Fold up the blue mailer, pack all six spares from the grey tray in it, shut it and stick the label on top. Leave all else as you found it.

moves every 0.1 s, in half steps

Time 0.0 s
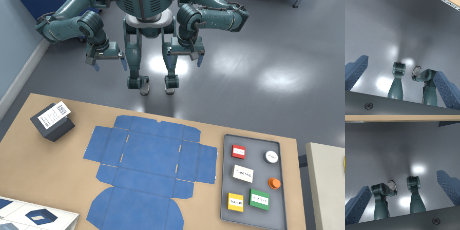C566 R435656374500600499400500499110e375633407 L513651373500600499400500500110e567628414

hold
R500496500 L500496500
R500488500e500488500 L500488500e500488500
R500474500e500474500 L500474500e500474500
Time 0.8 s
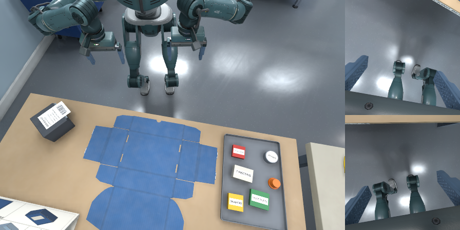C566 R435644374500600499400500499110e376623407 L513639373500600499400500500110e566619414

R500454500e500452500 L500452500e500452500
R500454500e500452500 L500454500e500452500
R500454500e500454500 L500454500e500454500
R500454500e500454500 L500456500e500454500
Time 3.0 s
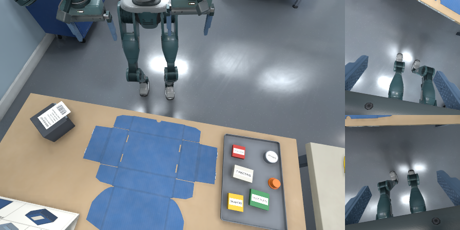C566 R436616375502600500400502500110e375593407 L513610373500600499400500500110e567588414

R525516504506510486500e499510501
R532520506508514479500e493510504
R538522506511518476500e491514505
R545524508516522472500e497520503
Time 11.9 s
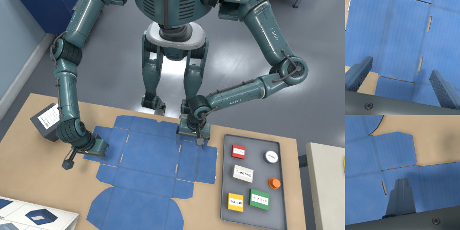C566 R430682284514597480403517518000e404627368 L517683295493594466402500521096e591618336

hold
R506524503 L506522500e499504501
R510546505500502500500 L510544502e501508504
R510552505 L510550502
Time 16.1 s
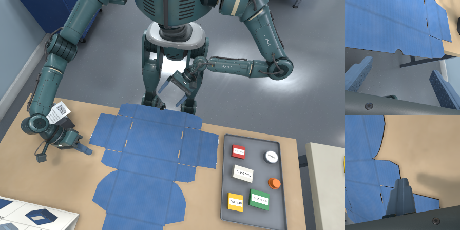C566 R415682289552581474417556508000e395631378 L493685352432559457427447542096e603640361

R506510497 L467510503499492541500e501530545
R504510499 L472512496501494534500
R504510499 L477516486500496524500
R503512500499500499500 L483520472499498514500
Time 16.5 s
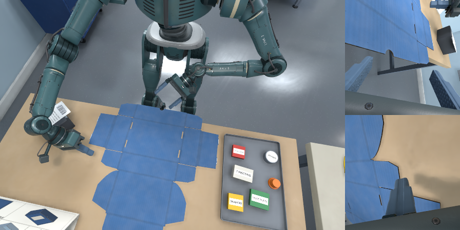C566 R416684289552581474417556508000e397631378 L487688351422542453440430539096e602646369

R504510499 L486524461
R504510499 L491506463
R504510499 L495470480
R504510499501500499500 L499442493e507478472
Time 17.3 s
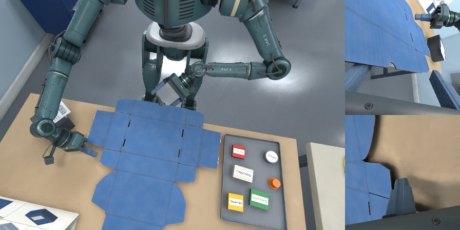C566 R418689288554580474418557508000e399633377 L485674344421540453441429539096e602641361

R504510499 L499436490e501476472
R511508498 L498450491e500482479
R522504494 L499472496e498490489
R529500493
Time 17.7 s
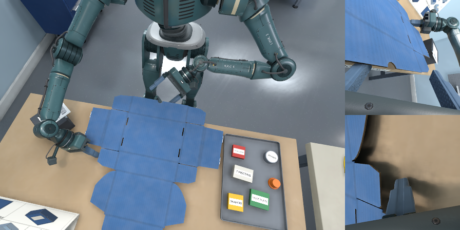C566 R420690288554580473419558508000e400634376 L485664342421540453441429539096e602637357

R532498493
R523500496 L500518503
R511502498 L501550510
R504500499 L502570514
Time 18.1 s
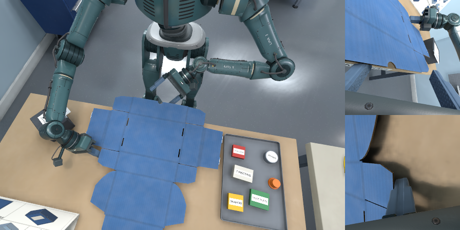C566 R425690287554580473419557508000e401634376 L485668343421540453441429539096e602639359

L504574513e498526531
L502572511e496522528
L502568511e494522527
L505552517
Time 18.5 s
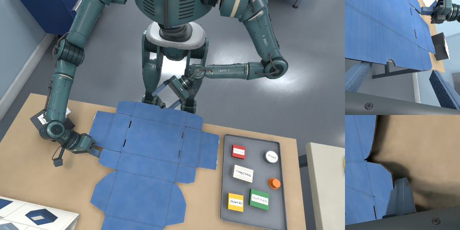C566 R425690287554580473419558508000e402634375 L485683345421539453442429539096e602644365

L507532529
L505506533502498496500
L503484530502494487500
L498470515504490478500
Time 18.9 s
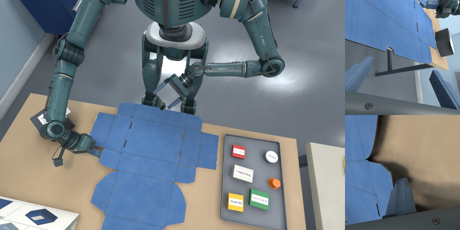C566 R425690287554580473419558508000e402634376 L486686351423542452438431537096e601646369

L493466498506486471500
L493472480507488466500e447504448
L498482462512494465500
L503494441516500464500
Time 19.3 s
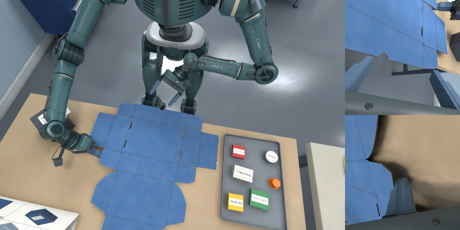C566 R425690287554580473419558508000e402634376 L485680348439561449422445529096e592647359

L507500424517502465500
L510506416517502465500
L510508416517500465500
L510508416517500465500e462452440
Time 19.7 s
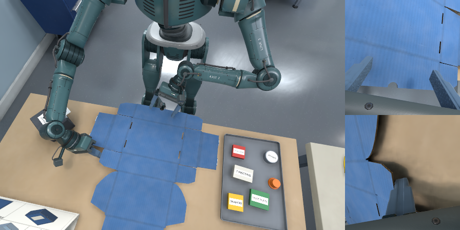C566 R425690287554580473419557508000e402634376 L487681331456580458410463524096e586639346

L510506416519502467500
L511504414519502467500
L513504416519502467500
L513506419517502465500
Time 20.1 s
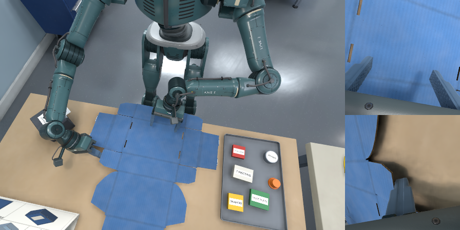C566 R425690287554580473419557508000e402634375 L489682313477593470404483522096e577629336

L513508421517502465500
L509518438514500471500
L506534459508500485500
L502548482503500494500
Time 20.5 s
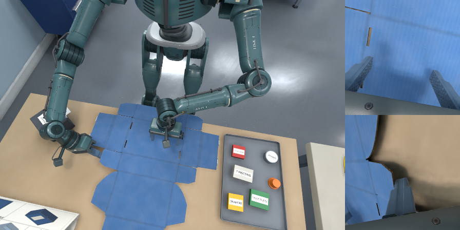C566 R425690287554580473419558508000e402634376 L491686300495598480402499522096e566626331

L503548494
L500542500
L500536500e496508504
L501530501
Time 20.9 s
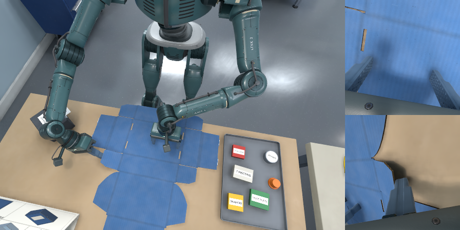C566 R425690287554580473419557508000e402634375 L491693299495598480402499522095e565628332

L501532501
hold
hold
R518484490
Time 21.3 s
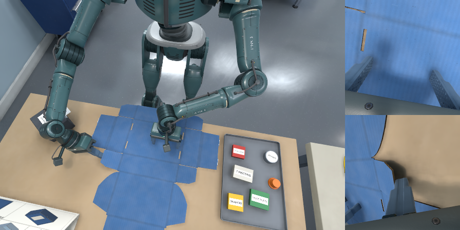C566 R425690287554580473419557508000e402634375 L491693299495598480402499522095e565628332

R538464482501498499500
R553454479e501486486
R553462481
R555470483500500500500
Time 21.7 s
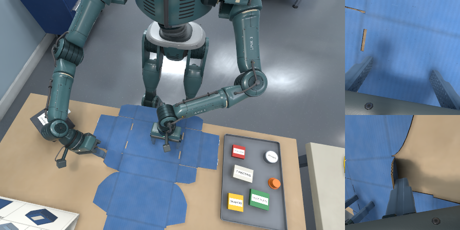C566 R434682284554580474419558507000e402632373 L491693299495598480402499522095e565628332

R562482482
R565498482
R563514483
R556528484
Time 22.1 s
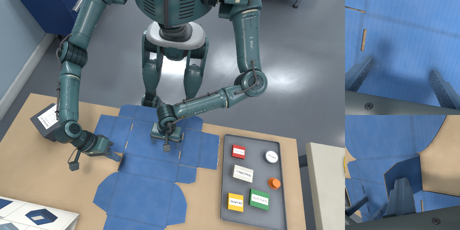C566 R447680281554580474419558507000e407633370 L491693299495598480402499522095e565628332

R550540487
R537544491
R527544491
R514530495
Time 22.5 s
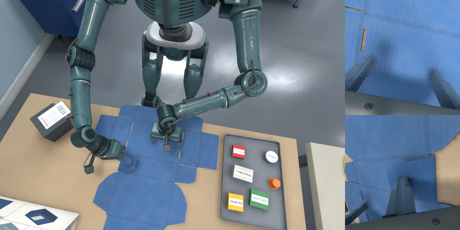C566 R456688280554580474419558507000e414635367 L491693299495598480402499522095e565628332

R500510497
R477476502
R453452507
R431448519503502503500
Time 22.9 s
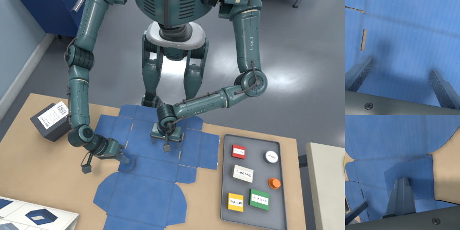C566 R452684280554580474419558507000e410634369 L491693299495598480402499522095e565628332

R425464533505502509500e436480531
R441480554503502516500
R469492571499504520500
R505506587493504519500
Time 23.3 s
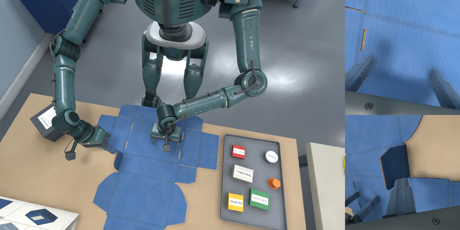C566 R440678292545585473413549510000e396632379 L491693299495598480402499522095e565628332

R532510589485504516500
R549512593481504515500
R552508593481504515500
R550508595482504513500
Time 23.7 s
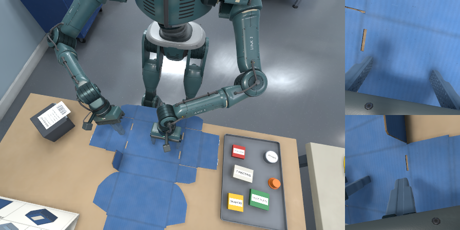C566 R448680312533586461408539508000e388636395 L491693299495598480402499522095e565628332

R549508593482504513500
R550510595481502515500
R550508595481504515500
R549508593481504515500
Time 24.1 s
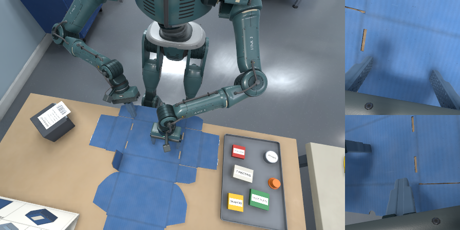C566 R459681332523582448405530505000e387641407 L491693299495598480402499522095e565628332

R549510590481504515500e524540548
R545516580482504513500e532540544
R542526567484504512500e535540541
R533542543491502508500e532534533
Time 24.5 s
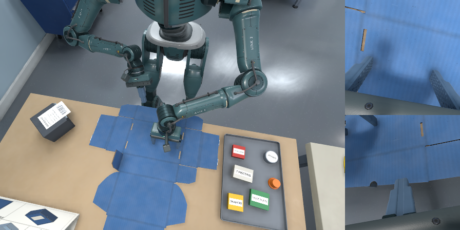C566 R468684350514577437403522505000e393649417 L491693299495598480402499522095e565628332

R526554517e526524520
R513556491e517514504
R503548476
R495540464
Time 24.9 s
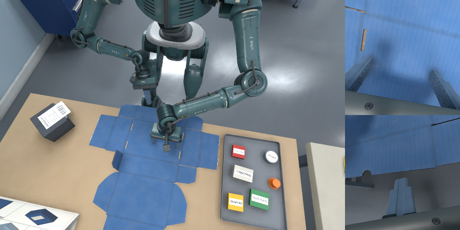C566 R472695350512576436402520505000e398653419 L491693299495598480402499522095e565628332

R493534463
R496522474
hold
hold
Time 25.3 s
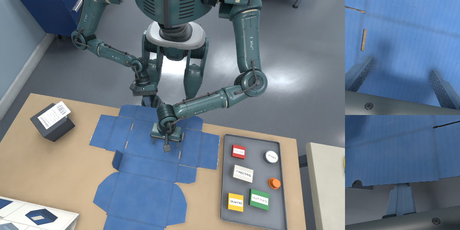C566 R471699345513576436402520505000e399654417 L491693299495598480402499522095e565628332

hold
hold
hold
R499504496
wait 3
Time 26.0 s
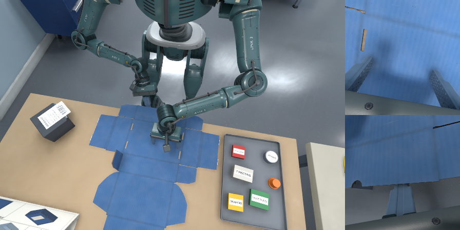C566 R471699345513576436402520505000e399654417 L491693299495598480402499522095e565628332

R497480494
R496456490
R495446483
R494446473
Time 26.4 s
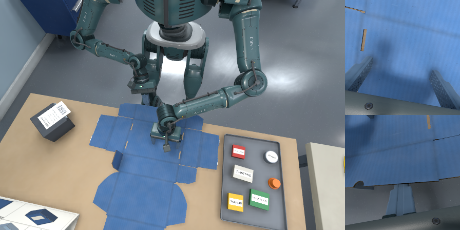C566 R470691344513577437402520505000e398653415 L491693299495598480402499522095e565628332

R493448463e493490466
R492452456e495488462
R491462449e498488462
R489472443e500490465
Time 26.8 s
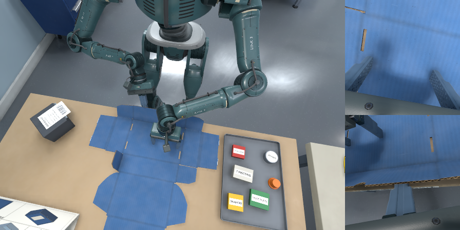C566 R469683337513577437402520505000e397651408 L491693299495598479402499521096e564628332

R486482437e500492465
R483492437e502492469
R485506438e503494473
R484518444
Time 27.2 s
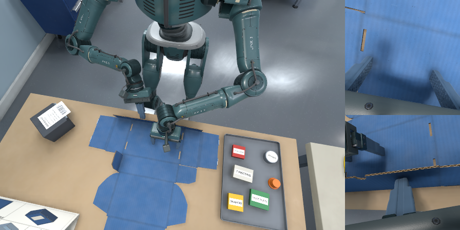C566 R467682325513576437402521505000e397649402 L491693299495598479402499521096e564628332

R487526453
R488530460
R491522473
R495510491
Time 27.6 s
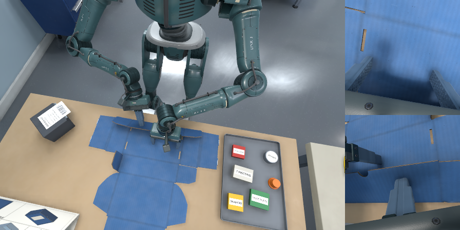C566 R466685320513576436402521504000e399649400 L491693299495598479402499521096e564628332

R502490520
R506476551
R499478568510502499500
R484492569520502498500e472484520
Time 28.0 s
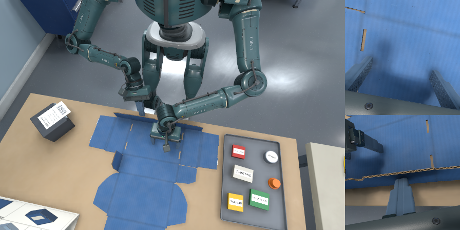C566 R466680330513578439402521506000e397649403 L491693299495598479402499521096e564628332

R463504558530502494500
R444512548537502496500
R422520536540502496500
R410526522538502498500
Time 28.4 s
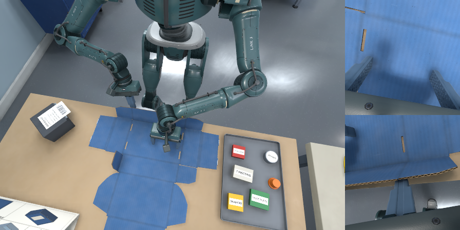C566 R453683340514591460403521512000e388642407 L491693299495598479402499521096e564628332

R417526497531502499500
R438520473524502497500
R464514451519500497500
R485508438514500498500
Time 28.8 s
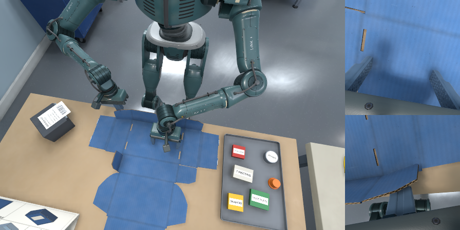C566 R442687334516596475403520516000e384636406 L491693299495598479402499521096e564628332

R503502435511500498500
R517502436513500496500
R533502444514500498500
R548502454513500499500
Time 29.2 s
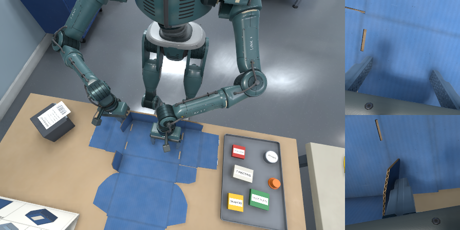C566 R447686322518597485404521518000e391639393 L491693299495598479402499521096e564628332

R557502470510500499500
R563504483509500498500
R564502502509502498500
R560502516509502498500e528508480
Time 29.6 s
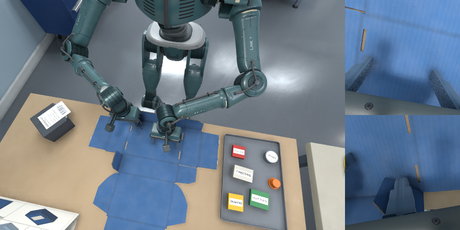C566 R460686321519598491404520520000e401641383 L491693299495598479402499521096e564628332

R550502525509500498500
R537502529
R520504519504500499500
R503504503
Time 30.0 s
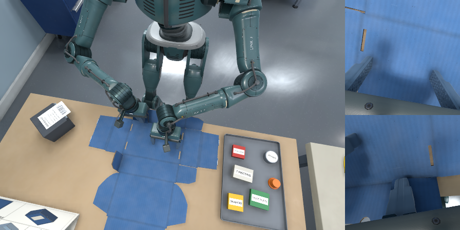C566 R466686326520598494404520521000e404643382 L491693299495598479402499521096e564628332

R476502479497500500500
R451498463493500501500
R434494465491500502500
R427488479489500502500
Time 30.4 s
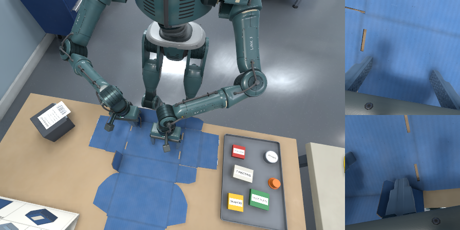C566 R456685320519598489404520520000e400641383 L491693299495598479402499521096e564628332

R428484501489500502500
R436482515490500501500
R461488514
R487496504499500501500
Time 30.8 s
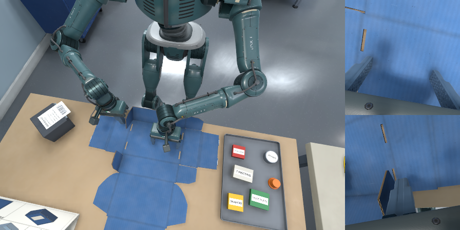C566 R445682323518597483404521518000e391637391 L491693299495598479402499521096e564628332

R500502497
hold
hold
hold
